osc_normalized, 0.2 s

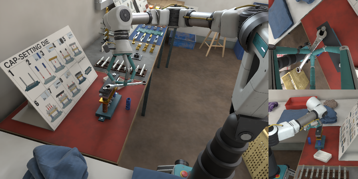R 467 -28 122, -24 41 -88, 45 -75 -48, 4, tips 0 -17 168, 4 0 166, -4 0 166. Base. Camera 313 574 597, 15 -79 -60, -96 -25 9

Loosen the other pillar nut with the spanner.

[-0.025, -0.042, 0.106, -0.007, -0.013, -0.112, 0.91, 0.000, 0.000, 0.000, 0.000, 0.000, 0.000, 0.000, 0.000, 0.000, 0.000, 0.000, 0.000]
